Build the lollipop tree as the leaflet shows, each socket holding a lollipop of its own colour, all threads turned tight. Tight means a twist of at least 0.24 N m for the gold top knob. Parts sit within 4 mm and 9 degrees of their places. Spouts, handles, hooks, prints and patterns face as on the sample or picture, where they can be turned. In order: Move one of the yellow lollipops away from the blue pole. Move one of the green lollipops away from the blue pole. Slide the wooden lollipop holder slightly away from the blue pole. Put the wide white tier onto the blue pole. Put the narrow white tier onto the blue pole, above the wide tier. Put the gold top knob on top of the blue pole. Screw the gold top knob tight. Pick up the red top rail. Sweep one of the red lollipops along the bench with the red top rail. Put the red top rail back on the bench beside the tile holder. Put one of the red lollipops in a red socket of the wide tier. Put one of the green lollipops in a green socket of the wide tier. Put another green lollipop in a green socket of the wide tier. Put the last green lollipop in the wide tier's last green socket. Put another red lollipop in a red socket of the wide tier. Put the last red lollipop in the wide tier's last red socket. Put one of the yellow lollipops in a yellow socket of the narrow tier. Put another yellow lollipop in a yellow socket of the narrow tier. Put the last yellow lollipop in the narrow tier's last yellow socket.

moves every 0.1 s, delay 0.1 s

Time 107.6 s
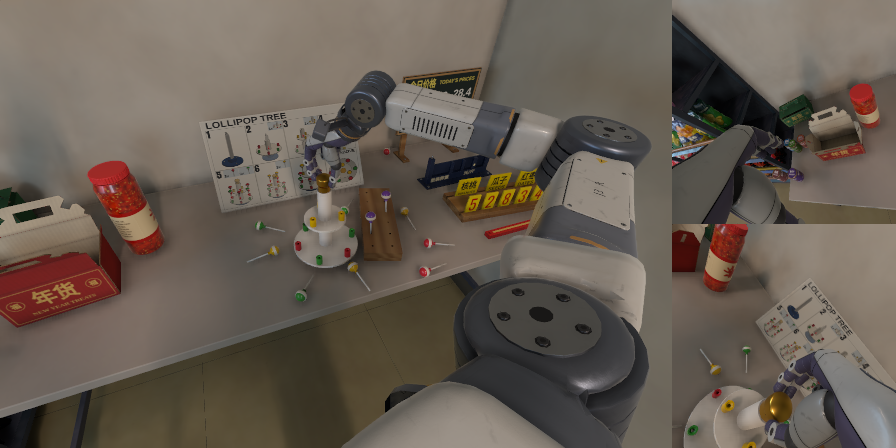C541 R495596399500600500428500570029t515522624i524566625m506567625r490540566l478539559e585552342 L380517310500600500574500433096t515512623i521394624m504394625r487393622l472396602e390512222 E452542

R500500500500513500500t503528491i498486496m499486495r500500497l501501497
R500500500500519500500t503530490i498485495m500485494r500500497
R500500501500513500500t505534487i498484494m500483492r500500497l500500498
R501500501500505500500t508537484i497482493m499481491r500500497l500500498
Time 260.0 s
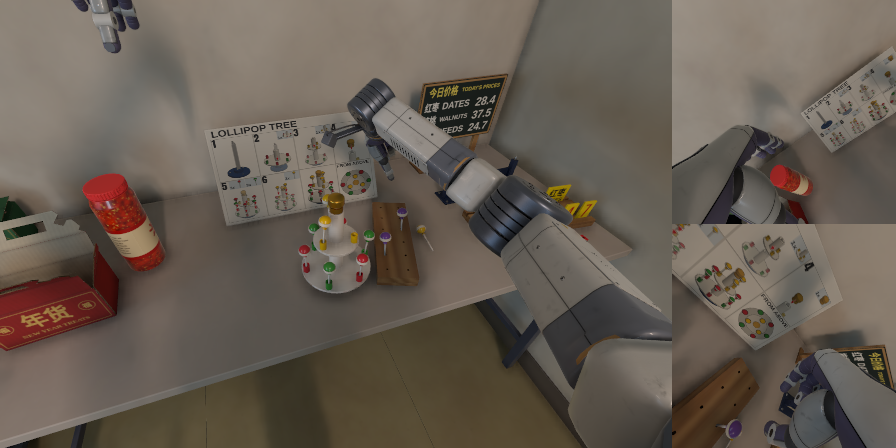C542 R534605418542591492490513599023t515520624i515574626m506544574r490540566l479539560e564570332 L437517359500600500530500405096t515512623i521394624m504394625r487393622l472396602e402512278 E482542

R522504503507513513500
R521505503507513513500
R522507501506513513500
R522509500506514513500
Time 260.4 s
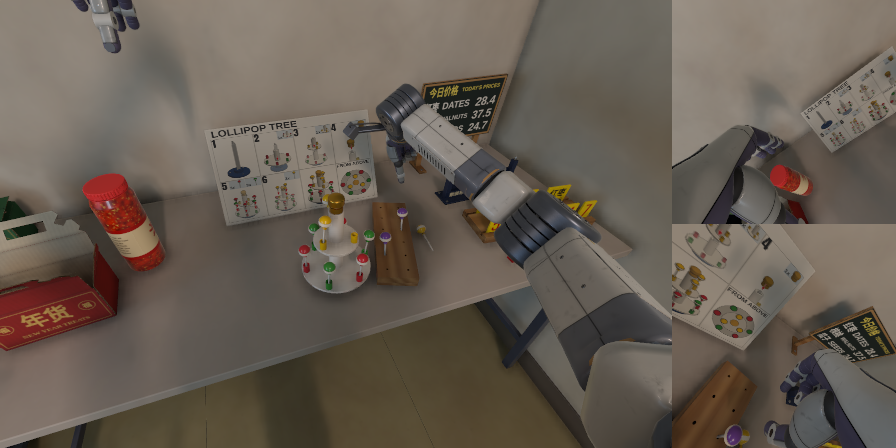C542 R543607419522597495508503600023t515520624i515574626m506544574r490540566l479539560e573575329 L437517359500600500530500405096t515512623i521394624m504394625r487393622l472396602e402512278 E482542

R521510499506514513500
R519511498506513512500
R519512496506513512500
R517514495507514513500
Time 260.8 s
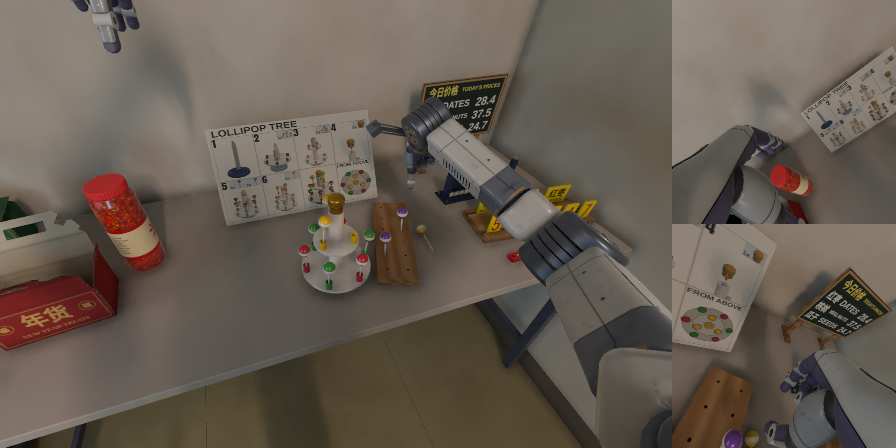C542 R551612419504600501527498596023t515520624i515574626m506544574r490540566l479539560e582580324 L437518359500600500530500405096t515512623i521394624m504394625r487393622l472396602e402512278 E482542

R516515494507514513500
R514516493506514513500
R513517492506513512500
R512517491506513512500
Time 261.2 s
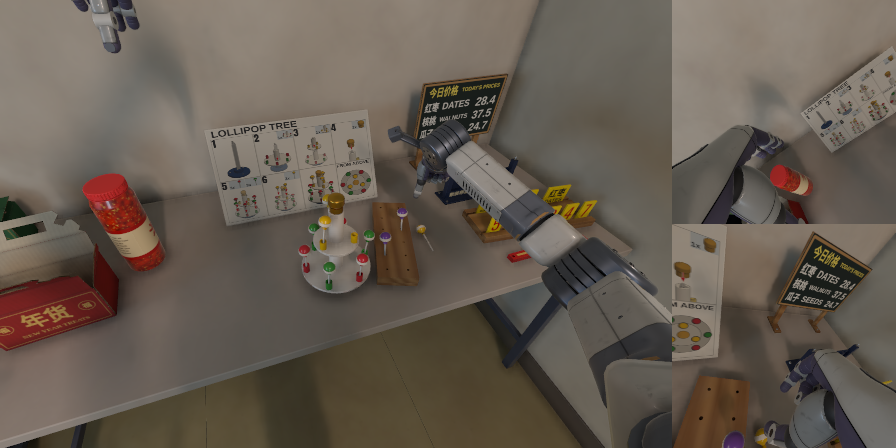C542 R556618417486598512547496588023t515520624i515574626m506544574r490540566l479539560e590586318 L437517359500600500530500405096t515512623i521394624m504394625r487393622l472396602e402512278 E482542

R512518491507513513500e518512481
R512518491507513513500e517511481
R511520491506513512500
R512525491505511511500
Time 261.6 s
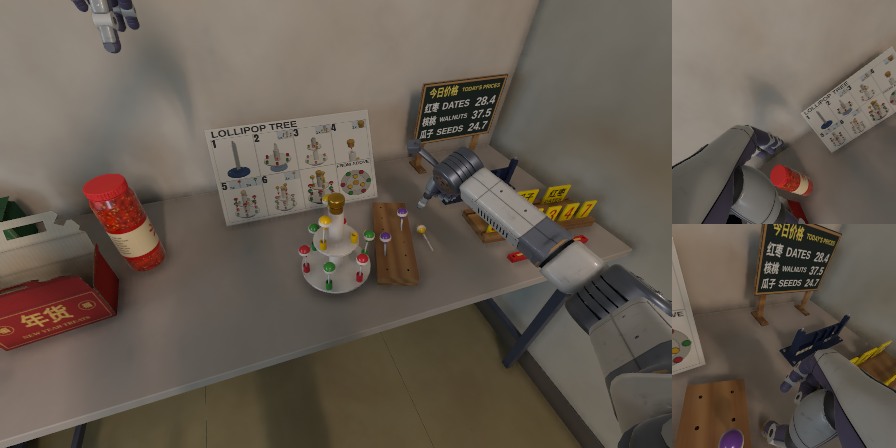C542 R561625413473593526563497578023t515520624i515574626m506544574r490540566l479539560e598592310 L437518359500600500530500405096t515512623i521394624m504394625r487393622l472396602e402512278 E482542

R511529492504508508500
R507530495503504504500
R501527499
R499516501
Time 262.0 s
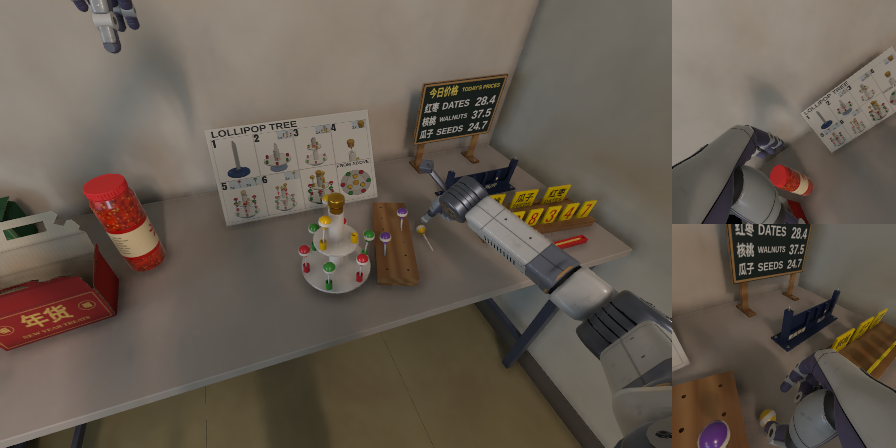C542 R564637411467588533570500571023t515520624i515574626m506544574r490540566l479539560e601597303 L437517359500600500530500405096t515512623i521394624m504394625r487393622l472396602e402512278 E482542

R499506501
hold
hold
R499508502
R497517504
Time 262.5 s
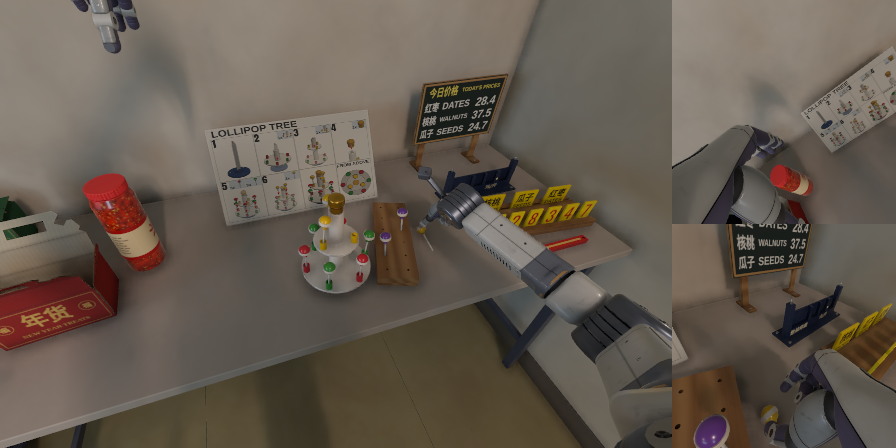C542 R564639411467588533570499571023t515520624i515574626m506544574r490540566l479539560e600599302 L437518359500600500530500405096t515512623i521394624m504394625r487393622l472396602e402512278 E482542

R495521504
R496518503
R498514502
R499510501
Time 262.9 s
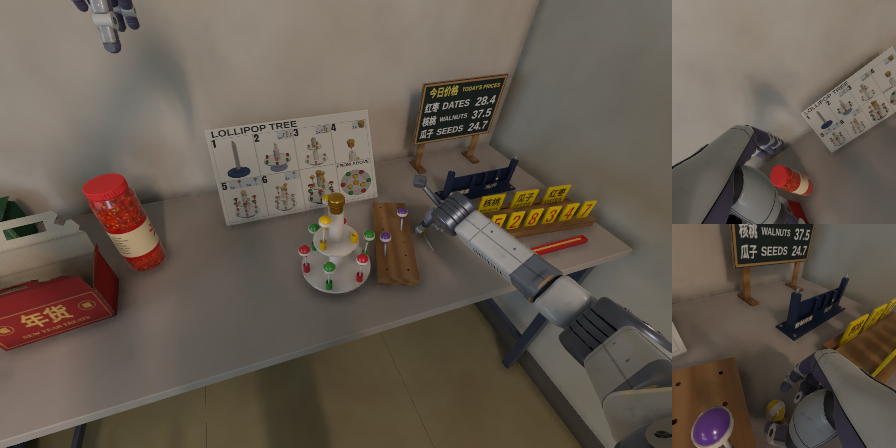C542 R562647413467588533570499571023t515520624i515574626m506544574r490540566l479539560e596602303 L437518359500600500530500405096t515512623i521394624m504394625r487393622l472396602e402512278 E482542

R499505501
hold
hold
R500500500
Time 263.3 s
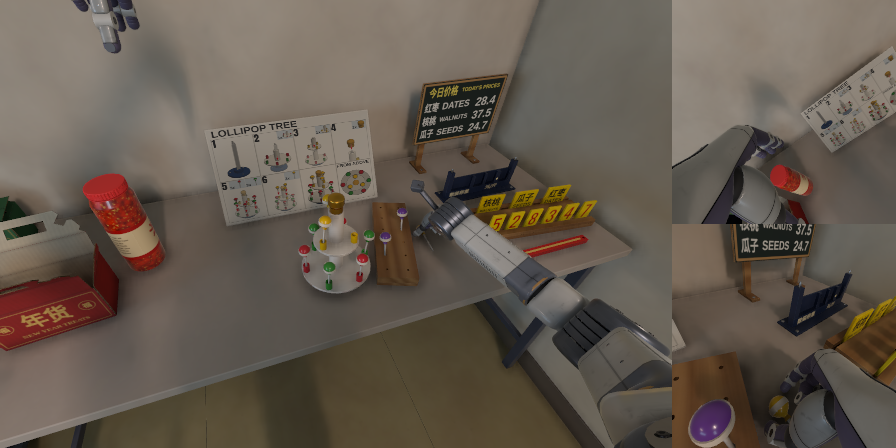C542 R562649413467588533570499571023t515520624i515574626m506544574r490540566l479539560e595603303 L437518359500600500530500405096t515512623i521394624m504394625r487393622l472396602e402512278 E482542

Rt500505500i500494500
hold
Rt500505500i500493500
Rt500504500i500493500
Rt499504500i500493500
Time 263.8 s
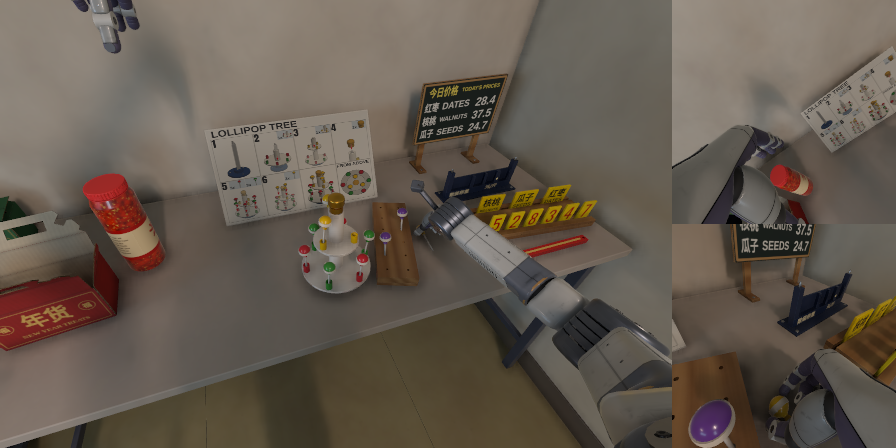C542 R562649413467588533570499571016t516525624i515568626m506544574r490540566l479539560e595603303 L437518359500600500530500405096t515512623i521394624m504394625r487393622l472396602e402512278 E482542

Rt499502500
Rt500504499i501494498l500500499
Rt501509498i501491497m500500497r500500497l500500497
R500499500t501510497
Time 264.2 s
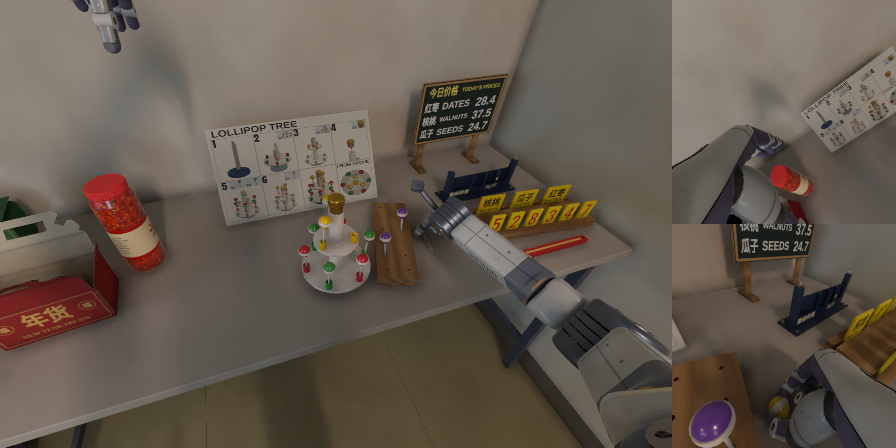C542 R562649413467588533570499571013t515526625i515563626m506544574r490540566l479539560e595603303 L437518359500600500530500405096t515512623i521394624m504394625r487393622l472396602e402512278 E482542

R501490499t501511497i501491497m500500497r500500497l501500497e506494501
R501479498500499501500m500500497r500500497l501501498
R501470497503494503500t501510498m500500497l501501498
R500466497505489506500m500500497r500500497l500500498
